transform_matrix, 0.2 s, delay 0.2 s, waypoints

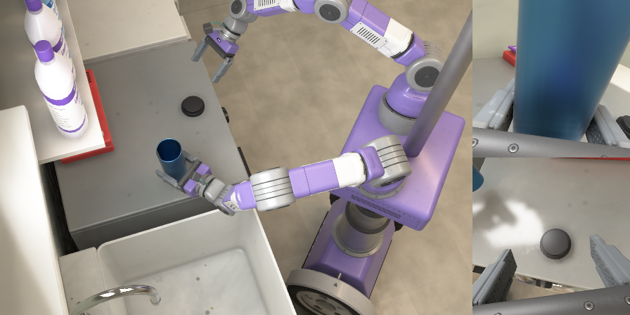R 644 -1 1016, 29 60 -75, 90 -43 0, 94. L 595 327 967, 98 -17 -9, -16 -98 13, 76. Camera 58 1038 2525, 21 -45 -87, -90 -44 2
right matrix: 0.323 0.901 0.291 0.644 0.674 -0.435 0.597 -0.001 0.664 0.004 -0.748 1.016; gripper: 0.094
left matrix: 0.114 -0.155 0.981 0.595 0.117 -0.979 -0.169 0.327 0.987 0.134 -0.093 0.967; gripper: 0.076

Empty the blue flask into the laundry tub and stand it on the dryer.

right matrix: 0.323 0.901 0.290 0.644 0.674 -0.434 0.598 0.000 0.664 0.002 -0.748 1.016
left matrix: 0.111 -0.181 0.977 0.647 0.021 -0.983 -0.184 0.290 0.994 0.041 -0.105 0.940; gripper: 0.066
